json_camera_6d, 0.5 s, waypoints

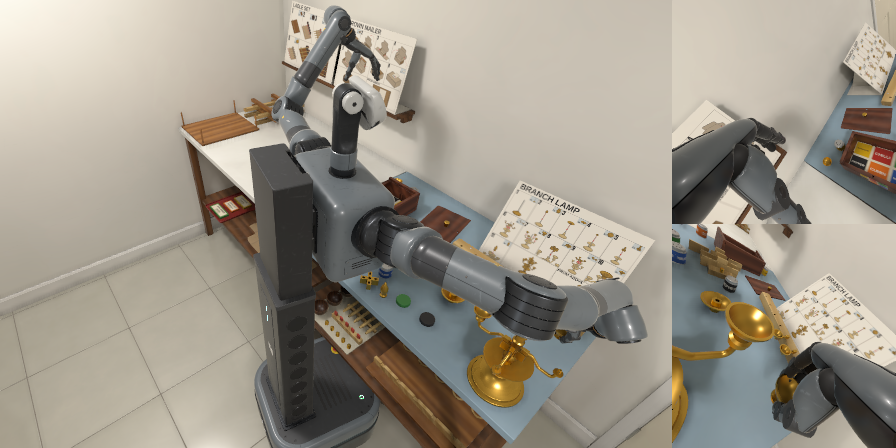R 603 295 1013, -4 77 64, 15 -63 76, 11, tips 16 33 121, 25 64 124, 6 58 122, -13 42 57. L 96 -551 1421, -4 77 63, -97 12 -21, 96, tips 17 13 122, 29 -106 123, 6 -107 125, -18 -107 121. Base. Camera 966, 5 -77 -63
{"right": {"position": [0.603, 0.295, 1.013], "rotation": [-0.988, -0.125, 0.092, 0.150, -0.628, 0.763], "gripper": 0.011, "thumb": [0.016, 0.033, 0.121], "index": [0.025, 0.064, 0.124], "middle": [0.006, 0.058, 0.122], "ring": [-0.013, 0.042, 0.057]}, "left": {"position": [0.096, -0.551, 1.421], "rotation": [0.242, 0.624, -0.743, -0.969, 0.120, -0.214], "gripper": 0.096, "thumb": [0.017, 0.013, 0.122], "index": [0.029, -0.106, 0.123], "middle": [0.006, -0.107, 0.125], "ring": [-0.018, -0.107, 0.121]}, "base": [0.000, 0.000, 0.000]}

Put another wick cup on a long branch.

{"right": {"position": [0.552, 0.293, 0.865], "rotation": [-0.923, 0.199, -0.329, -0.378, -0.623, 0.685], "gripper": 0.000, "thumb": [0.020, 0.054, 0.113], "index": [0.024, 0.046, 0.119], "middle": [0.006, 0.051, 0.118], "ring": [-0.013, 0.041, 0.058]}, "left": {"position": [0.095, -0.551, 1.420], "rotation": [0.242, 0.624, -0.743, -0.969, 0.119, -0.215], "gripper": 0.096, "thumb": [0.017, 0.013, 0.122], "index": [0.029, -0.106, 0.123], "middle": [0.006, -0.107, 0.125], "ring": [-0.018, -0.107, 0.121]}, "base": [0.000, 0.000, 0.000]}
